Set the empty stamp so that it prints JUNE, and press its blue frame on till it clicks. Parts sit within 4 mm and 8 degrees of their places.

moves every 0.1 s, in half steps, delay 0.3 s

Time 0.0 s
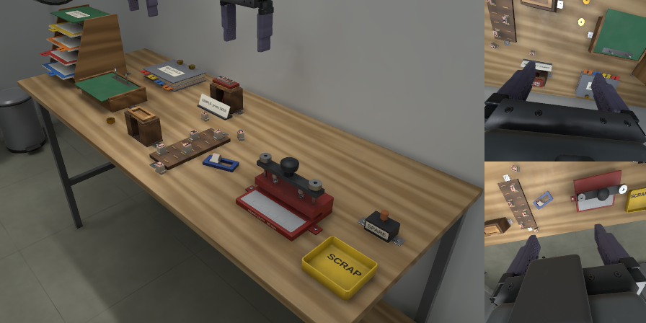C534 R498568467500600500567500426094e421524423 L424573565500600500433500574094e344519521

hold
B502499497
B506498489
B512496478
B518494467
B524492458
B528490449
B532488441
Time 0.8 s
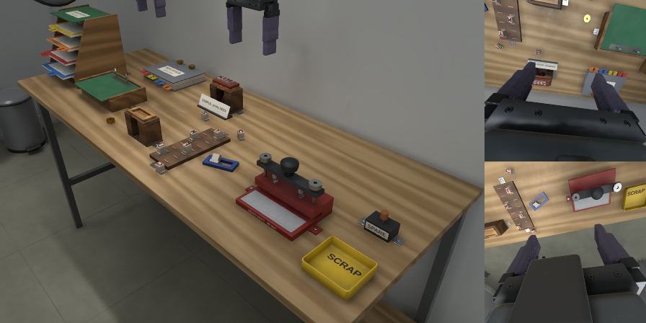C534 R502568461500600500564500423094e423524421 L433573562500600500436500577094e350519522

B536487435
B539485430
B541484426
B541484424
B541484423
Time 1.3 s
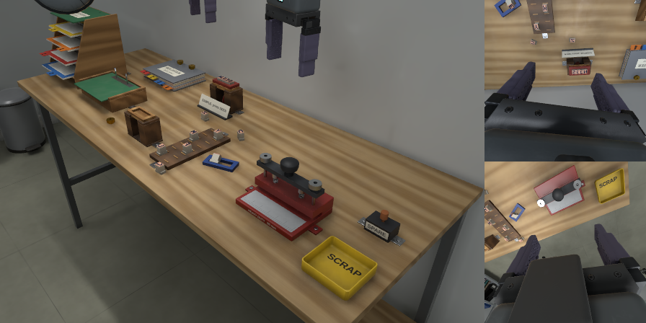C534 R519568430500600500545500411094e432524410 L474573544500600500455500589094e381519523

B541484424
B540485427
B538486431
B535487437
B531488444
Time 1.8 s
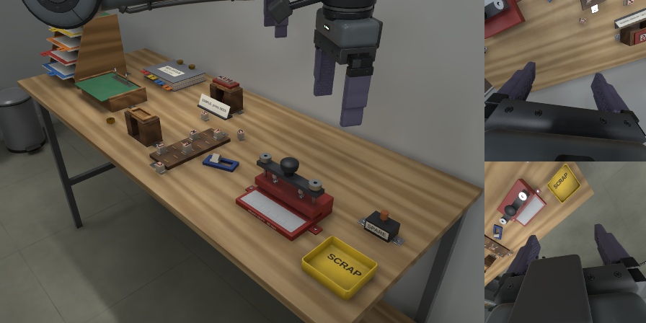C534 R531568384500600500517500402094e441524390 L521573507500600500483500599094e426519514

B526490452
B521492460
B516495470
B511497481
B505499492
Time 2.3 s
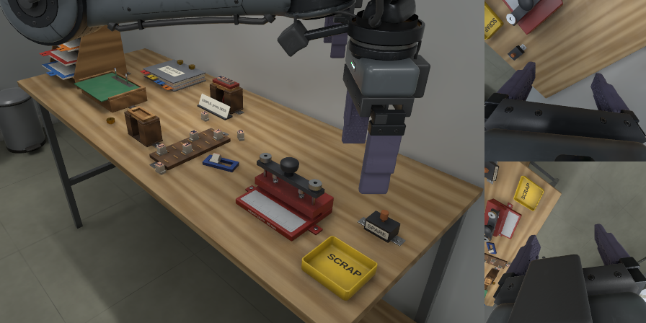C534 R530568348500600500495500400094e444524373 L547573470500600500505500600094e458519497

hold
hold
L496504501500504500476 B500500500
L487512504500510500463
L467530512500524500500
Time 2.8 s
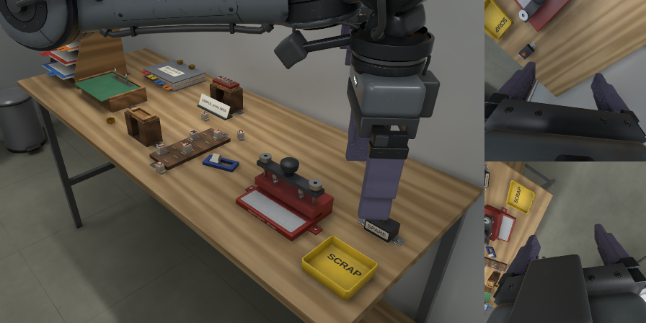C534 R528568341500600500490500400094e444524369 L552573462500600500510500599094e466519492

L446548522500540500460
L422562532500556500500
L405568537500570500460
L396572540500576500466
L395572542499578499500
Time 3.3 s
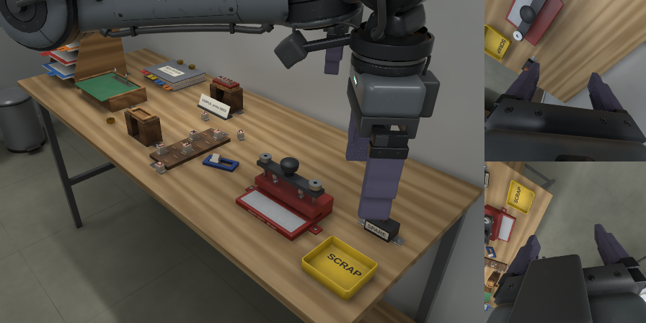C534 R529568341500600500490500400094e444524369 L543581466500600500534500594074e459524494

L395572542499578499500
L395574542500578500500
L395572542500580500500
L395572542499578501500
L396572540499576501500
